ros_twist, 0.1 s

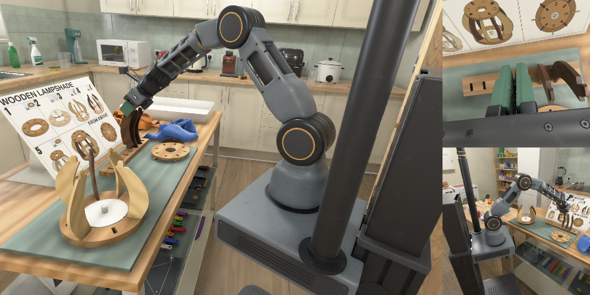R 690 55 193, 60 32 -73, 46 -89 0, 6. Base. Camera -100 600 466, 51 -76 -41, -81 -58 6

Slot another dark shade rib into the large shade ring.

twist: {linear: {x: -0.103, y: 0.062, z: 0.058}, angular: {x: 0.11, y: -0.34, z: -0.51}}
gripper: {position: 0.000}
cmd_vel: {linear: {x: 0.000, y: 0.000}, angular: {z: 0.00}}
